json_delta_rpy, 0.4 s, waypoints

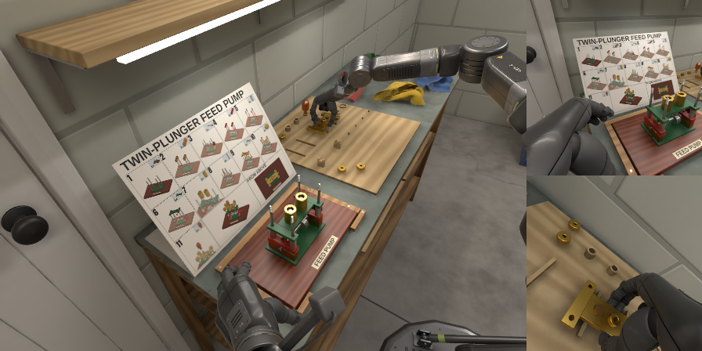R 528 -592 28, 0 0 -100, 94 -34 0, 36, tips 15 21 124, 24 72 126, 7 72 126, -10 41 66, -22 39 59. L 519 137 152, -13 -60 -79, -89 43 -18, 96, tips 15 12 123, 21 -106 124, 4 -106 125, -13 -107 122, -28 -104 102. Base. Camera 426 362 610, 26 -71 -65, -96 -28 -8

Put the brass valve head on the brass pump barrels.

{"right": {"position": {"x": -0.2, "y": -0.2, "z": 8.7}, "rotation": {"roll": 0.0, "pitch": 0.1, "yaw": 0.0}, "grip": 0.19, "thumb": {"thumb_x": 3.0, "thumb_y": 27.9, "thumb_z": -7.3}, "index": {"index_x": -2.1, "index_y": -14.9, "index_z": -3.3}, "middle": {"middle_x": -0.6, "middle_y": -12.5, "middle_z": -4.7}, "ring": {"ring_x": 0.0, "ring_y": 0.0, "ring_z": -4.7}, "little": {"little_x": 1.2, "little_y": 0.0, "little_z": -3.4}}, "left": {"position": {"x": -0.1, "y": 0.0, "z": 0.1}, "rotation": {"roll": -0.1, "pitch": 0.0, "yaw": 0.0}}, "base": {"forward": -0.1, "left": -0.2, "turn_left": 0.0}}
